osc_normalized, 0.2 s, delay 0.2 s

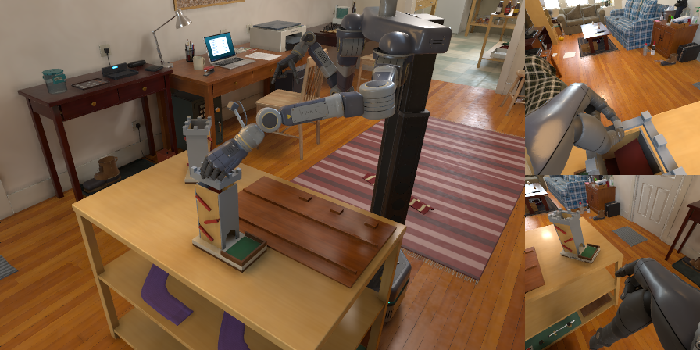R 336 -335 302, 5 57 -82, 100 -10 0, 72, tips 15 -12 123, 15 106 124, 6 44 74, -10 40 66, -21 39 59. L 704 466 279, 43 -31 -84, -69 -72 -9, 2, tips 17 -34 124, 17 -56 126, 7 -45 63, -10 -43 56, -22 -42 51. Base. Camera 667 1449 839, -11 -86 -50, -99 12 0

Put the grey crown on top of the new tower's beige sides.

[0.000, 0.000, 0.000, 0.000, 0.000, 0.000, -0.50, 0.000, 0.000, 0.000, 0.000, 0.000, 0.000, 0.000, 0.000, 0.000, 0.000, 0.000, 0.000, 0.000, 0.000, 0.000, -0.001, 0.004, -0.047, 0.005, -0.007, 0.000, 1.00, 0.000, 0.000, 0.000, 0.000, 0.000, 0.000, 0.000, 0.000, 0.000, 0.000, 0.000, 0.000, 0.000, 0.000, 0.000, 0.000, 0.000, 0.000]
